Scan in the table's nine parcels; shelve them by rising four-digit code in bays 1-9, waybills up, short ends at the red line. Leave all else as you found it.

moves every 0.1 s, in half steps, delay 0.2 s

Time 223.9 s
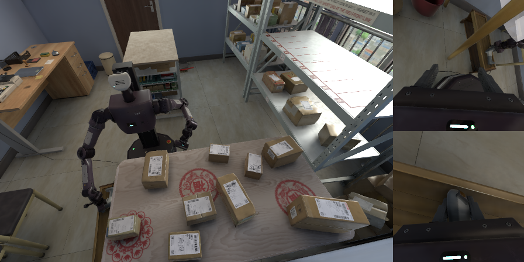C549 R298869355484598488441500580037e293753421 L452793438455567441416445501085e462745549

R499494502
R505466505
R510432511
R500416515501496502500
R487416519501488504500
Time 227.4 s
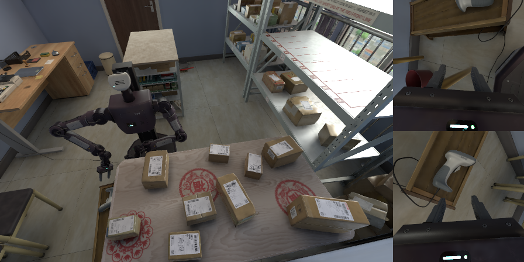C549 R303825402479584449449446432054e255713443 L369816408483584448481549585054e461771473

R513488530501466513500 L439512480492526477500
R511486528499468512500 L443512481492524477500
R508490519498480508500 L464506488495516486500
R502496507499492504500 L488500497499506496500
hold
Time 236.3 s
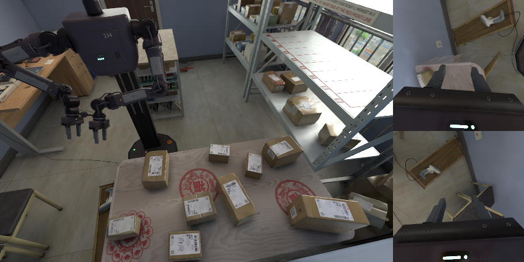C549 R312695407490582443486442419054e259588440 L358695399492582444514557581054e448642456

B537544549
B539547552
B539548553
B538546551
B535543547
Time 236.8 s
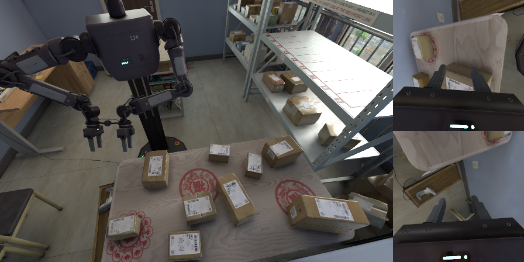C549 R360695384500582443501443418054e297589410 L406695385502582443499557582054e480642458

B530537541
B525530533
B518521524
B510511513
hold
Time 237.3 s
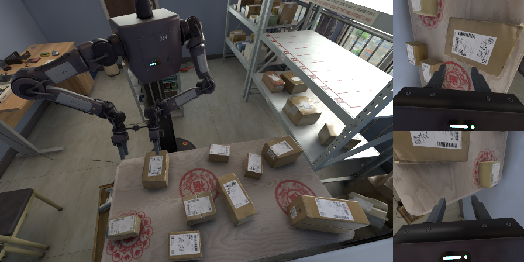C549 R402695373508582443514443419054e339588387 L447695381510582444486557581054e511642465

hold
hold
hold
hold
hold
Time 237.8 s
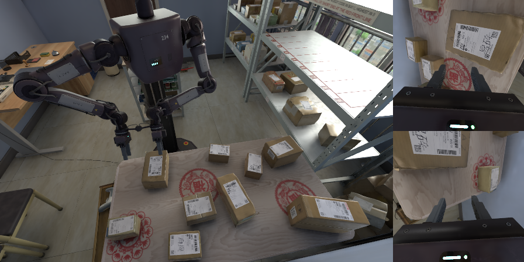C549 R404695372510582443515443419054e345588384 L449695380512582444485557581054e515642466

hold
hold
hold
hold
R517514520500506500500 L517514510500506500500
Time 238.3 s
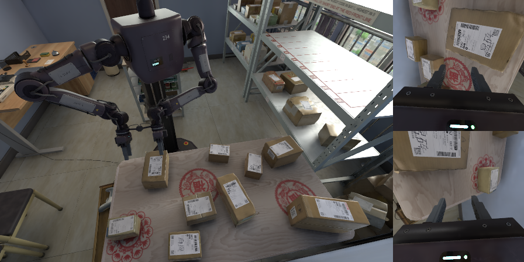C549 R405695372509582443515443419054e345588384 L450695380511582444485557581054e515642466

R532528537500510500500 L536530519500510500500
R539532544502512501500 L540534523499512502500
R534530541502512501500 L534530521499512502500
R521518526500508500500 L519520514500508500500
R506506509
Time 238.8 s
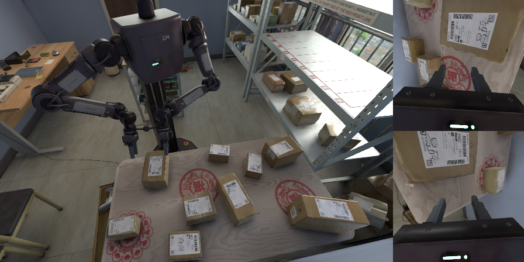C549 R412701379505583444509444418054e349602385 L457701384507582444491557582054e520643472

hold
L499498502
R500502503 L502502501
R502526504 L503528502
R503554502 L503554502
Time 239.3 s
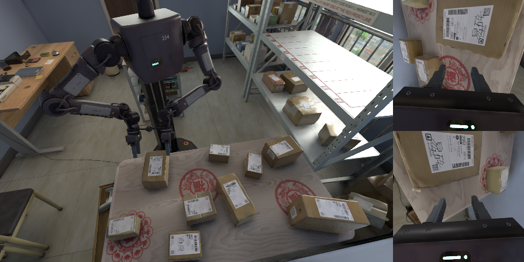C549 R413703381504582444507443418054e352609386 L458703385506582444493557582054e522643474

R502560501 L500560503
R500556503 L499556502
R499552504 L500554503
R499550504 L499552504
R500550503 L502550504
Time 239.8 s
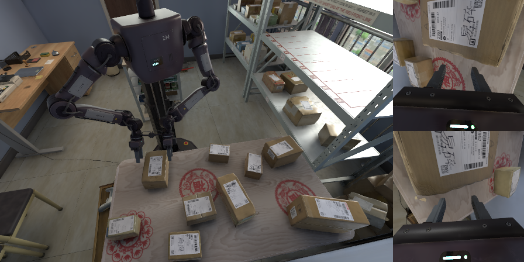C549 R413717380504582443507443418054e354615388 L459717384506582444493557582054e519643473

R503548502 L498546503
R512528504 L489528502
R521506506 L477508500
R526498505 L474498501
R526498505e518512496 L477498500
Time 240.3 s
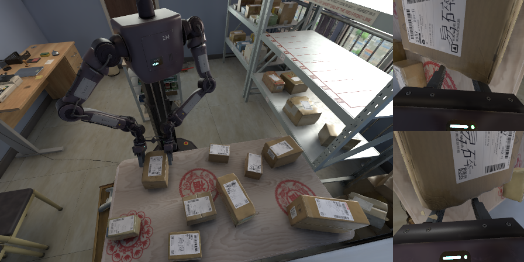C549 R415728381504582443507443418054e358622391 L457728384506582444493557582054e514645472

R524498505498498499500 L480498500
L482498501499500502500
hold
hold
R521468506 L483468502
R525438504 L487436500
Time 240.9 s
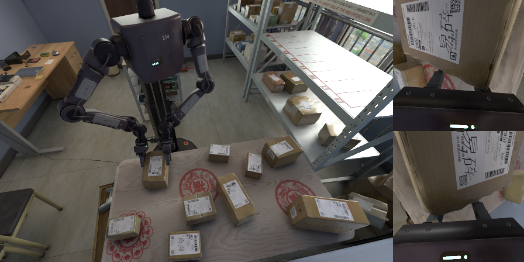C549 R416728381504582443507443418054e359623390 L455728384506583444494556582053e512645471

R546420492498494499500 L508416493497494500500
R572416484498490499500 L533414490497488500500
R591420475498488499500 L550418483496486502500
R600426473500486497500 L559424481496486502500
R600428473500486497500 L560426480497486500500
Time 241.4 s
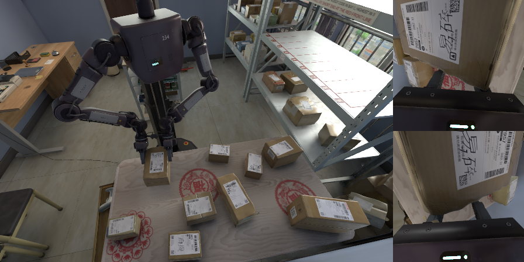C549 R421716379505582443510443418054e358618386 L459717384508583445491556582053e519644474

R600430473500486497500 L558426479497484500500
R602430474500486497500 L558426479497484500500
R604428475498486496500 L558426479497486500500
R604428475498486496500 L558426479497484500500
R604428475498486496500 L560426477497484500500
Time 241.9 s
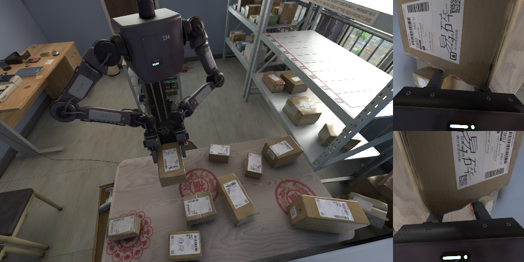C549 R443699370511583445521444420054e359617385 L481699379515583446481556581053e527642481

R604426475497486498500 L558426476497484500500
R601426475498486499500 L558426476497484500500
R601426475498484496500 L559426474497484500500
R601428475497486498500 L559426474497484500500
R602428477497486498500 L559426474497484500500
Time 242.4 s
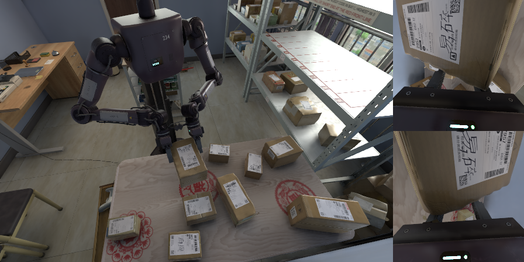C549 R469680359519583447531444423054e368635398 L505680374522583448470556577053e525644487

R601426478497486498500 L559426474497484500500
R603426479497486498500 L559426474498484499500
R603426479497484498500 L560426473497484498500
R602428481497486498500 L560426473497484498500
R600426483497486498500 L560426473497484498500
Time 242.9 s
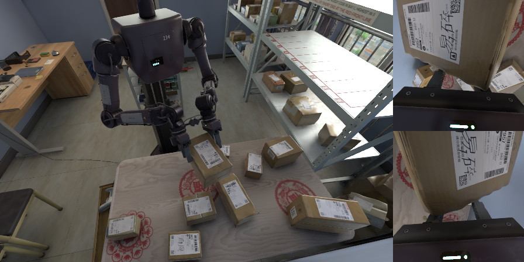C549 R492663349526583451541445428054e396646402 L526663369528583452460556573053e518646480

R600426483497486498500 L560426470497484498500
R595430486497486498500 L556430472497486498500
R564452498 L527452480497490498500
R529476512 L497476488
hold
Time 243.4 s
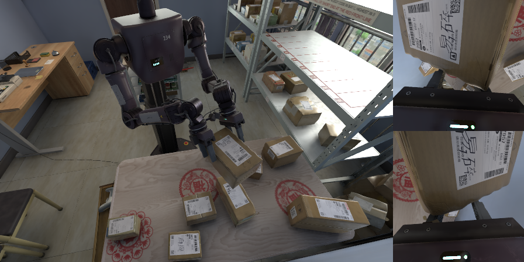C549 R516646340532583455550445433054e424641397 L547646363533583455451556567053e518642467

L479486492
R512492517497498498500
R515492516
B495500500
B488500500
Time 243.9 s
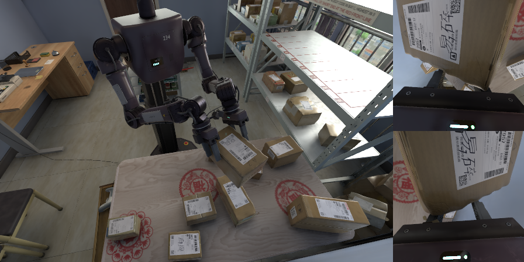C549 R518644339533583455550444434054e426640397 L548644363534583456450556566053e519641466

B481500500
B474500500
B467500500
B461500499
B455500499
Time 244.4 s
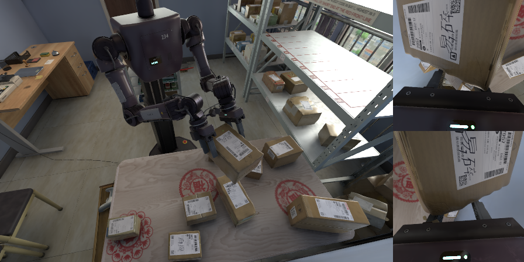C549 R514644345533583455550444434054e421641403 L544644369534583456450556566053e514641473

B450499500
B446499500
B441500499
B437500499
B434500499
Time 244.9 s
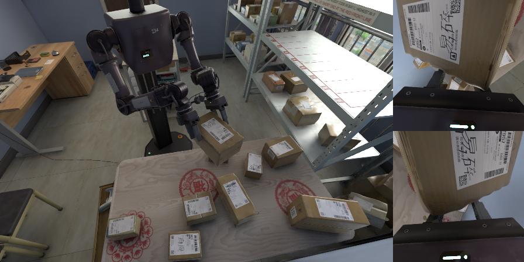C549 R498644366533583455550444434054e406640424 L528644389534583456450556566053e499641493

B432499500
B430499500
B430500499
B430500499
B430500499
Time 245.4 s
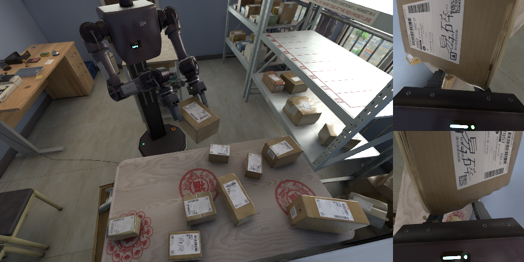C549 R475644395533583455550444434054e384640453 L506644419534583455450556566053e476641522

B431500499
B434499499
B437499500
B440500500
B444500499
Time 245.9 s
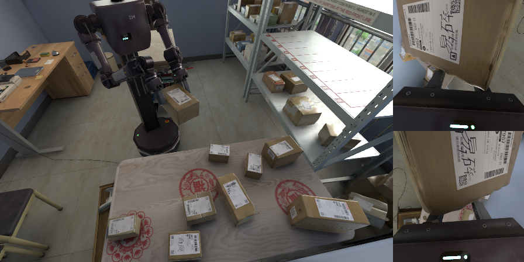C549 R452644426533583455550444434054e360640484 L482644449534583455451556566053e453641553

B449499499
B454500500
B460500500
B466500500
B473500500
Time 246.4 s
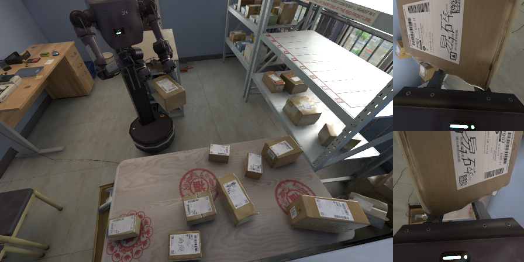C549 R433644450533583455550444434054e343640508 L464644473534583455451556566053e436641577

B480500500
B487500499
B493500500
hold
B501500503
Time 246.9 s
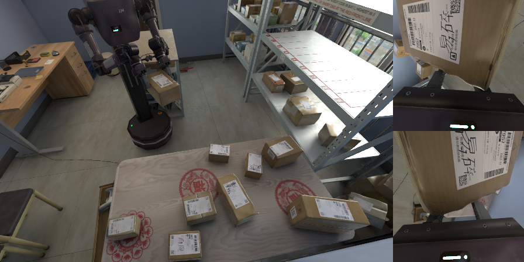C549 R425644461532583455550444434054e334640519 L456644484534583455451556566053e427641588

B501500506
B501500508
B501501510
B501501512
B501501514
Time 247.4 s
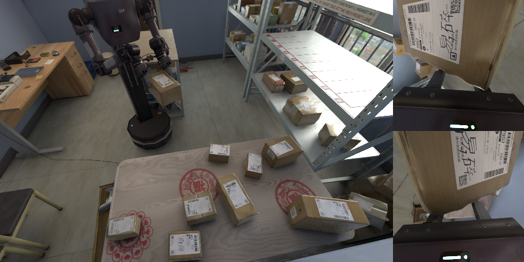C549 R427644462533583455551444434054e335640519 L458645485534583456450556566053e427641589

B502502516
B502502516
B502501516
B501501516
B501502516
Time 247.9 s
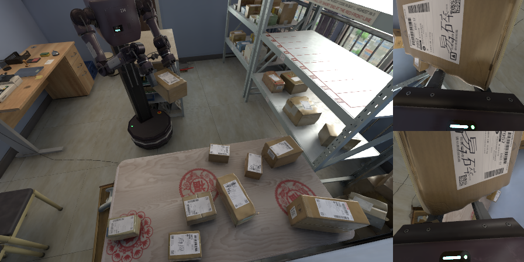C549 R435644466535583457554444437054e341640519 L464644491537583458447556563053e429641594

B502502515
B502501514
B501501512
B501501509
B501500507
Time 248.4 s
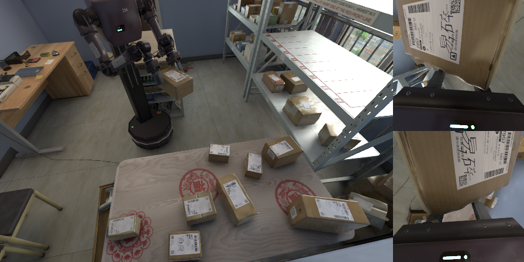C549 R445644472538583459558444441054e347640518 L472644499539583460443556560053e430641598

B500500505
hold
B500500501
B501500503
B501501506
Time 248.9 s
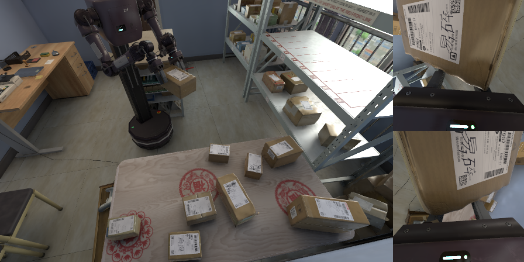C549 R448644475539583460559444442054e349640518 L475644502540583461441556558053e431641600

B501501509
B501501511
B501501513
B501501514
B502501515
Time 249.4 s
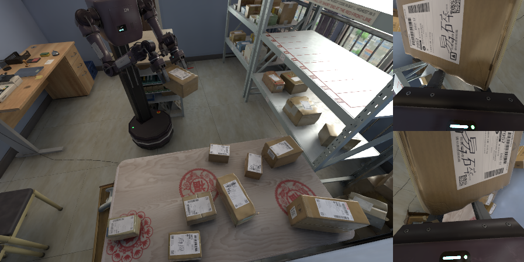C549 R452644477540583461561444444054e352640518 L478644505541583462440556557053e431641602

B502501516
B502502516
B501502516
B501501515
B501501514
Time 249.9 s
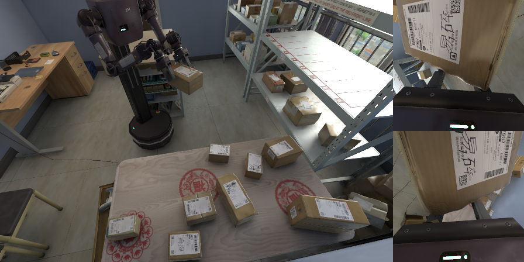C549 R460644483542583464564444447054e358640518 L485644513543583465436556553053e432641607

B502501513
B501501511
B501501508
B501501505
B501500503
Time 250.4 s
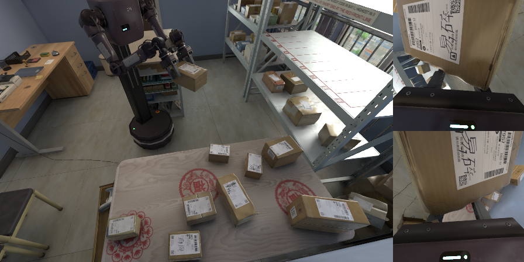C549 R467644489544583466567444451054e363640519 L490644520545583467434556550053e432641611

hold
B500500503
B500500505
B501501508
B501501510
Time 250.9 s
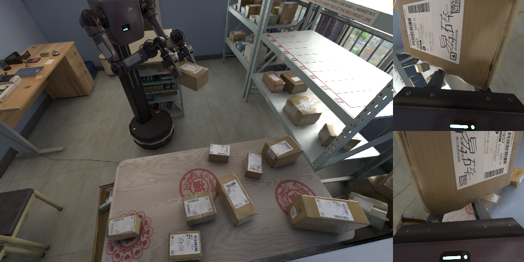C549 R469644490545583466567444452054e364640519 L491644522546583468433556549053e433641612

B501501512
B501501514
B502502515
B502502516
B502501516
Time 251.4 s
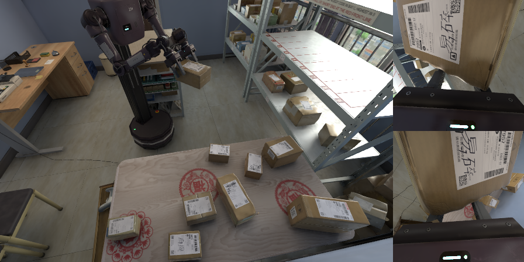C549 R474644495546583468569444454054e368640520 L495644528547583469431556546053e433641616

B501501516
B501501516
B501501515
B502501513
B502501511
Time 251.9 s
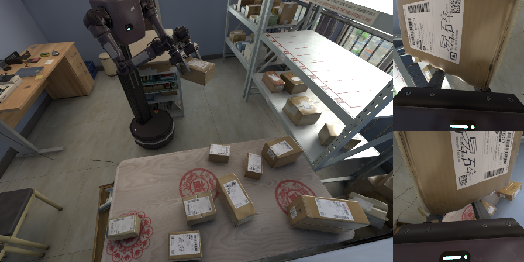C549 R481644503548583471572444459054e374640521 L501644537549583472428556542053e433641621

B501501509
B500501506
B500501504
hold
B500500502
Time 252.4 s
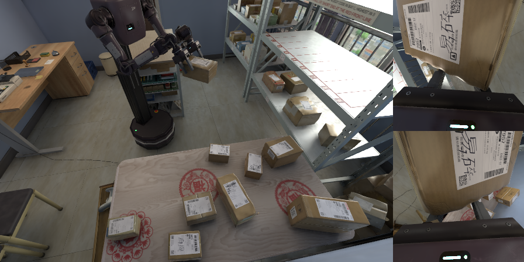C549 R486644509549583473574444462054e378640522 L504644543550583474427556539053e433641624

B501500504
B501500507
B501501509
B501501512
B501501514
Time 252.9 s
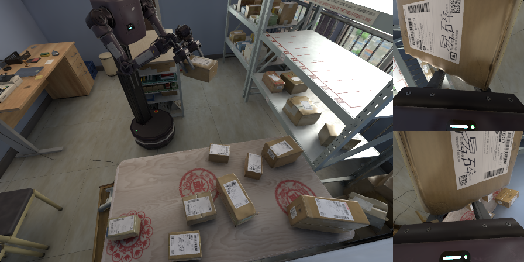C549 R487644510549583474574444462054e380640522 L504644544550583475426556538053e433641625

B501501515
B502502515
B502502516
B502501516
B502501516
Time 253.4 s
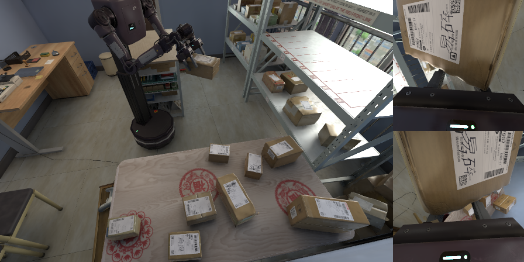C549 R493644518551583476576444467054e385640524 L508644553552583478424556534053e432641630

B502501515
B501501513
B501501512
B501501510
B501501507
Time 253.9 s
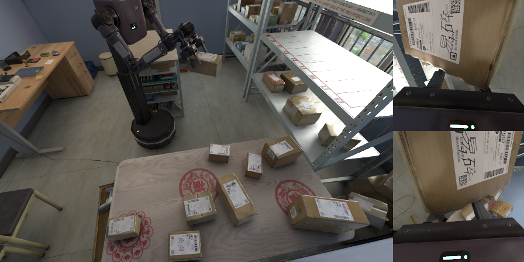C549 R499644526552583479578444471054e390640526 L512644562553583481422556529053e431641634

B500500504
hold
B500500502
B501501504
B501501506
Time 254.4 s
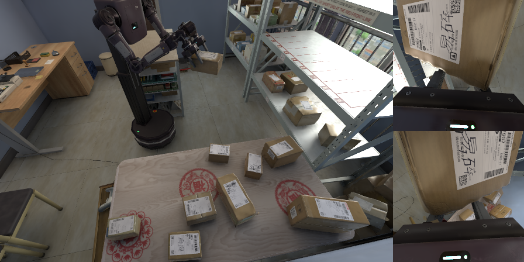C549 R501644530552583481579444473054e393640527 L513644566553583482422556527053e431641636

B501501509
B501501511
B501501513
B501501514
B502501516
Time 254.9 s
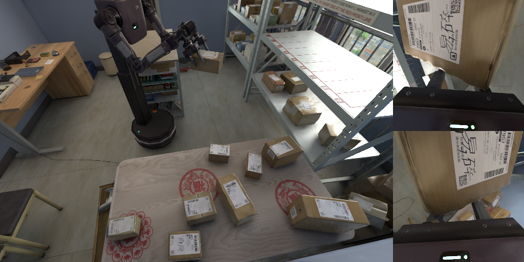C549 R503644534553583482579444475054e395640528 L515644571554583484421556525053e431641638

B502501516
B502502516
B501502516
B501501516
B501501514
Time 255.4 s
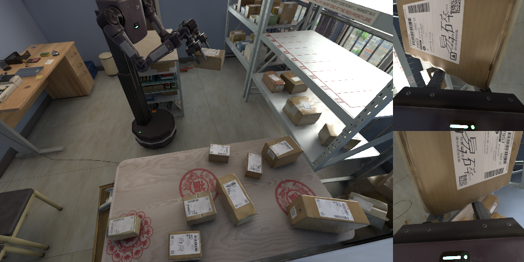C549 R508644543554583485581444480054e400640531 L517644580554583487420556520053e429641643

B502501512
B501501510
B501501508
B501500505
hold
